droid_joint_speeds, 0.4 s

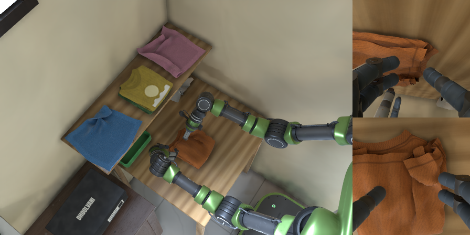R joints -11 36 66 39 -88 102, 691 -29 877, 11 3 -99, 1 -100 -2, 62, tips 0 -39 145, 12 40 147, -12 40 147. L joints 1 33 63 -147 60 7, 723 100 865, -6 -60 -80, 100 0 -8, 28, tips 0 23 146, 12 -22 146, -12 -22 146. Torso joints 598. Base. Camera 282 552 2493, 29 -34 -90, -81 -58 -4

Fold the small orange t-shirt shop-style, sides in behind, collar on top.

[0.04, 0.09, -0.21, -0.01, 0.04, -0.09, 0.54, 0.000, 0.000, 0.000, 0.000, -0.006, 0.000, 0.000, -0.006, 0.000, -0.08, 0.24, -0.46, -0.06, -0.05, 0.07, 0.78, 0.000, 0.000, 0.000, 0.000, 0.000, 0.000, 0.000, 0.000, 0.000, 0.000, 0.000, 0.000, 0.000]
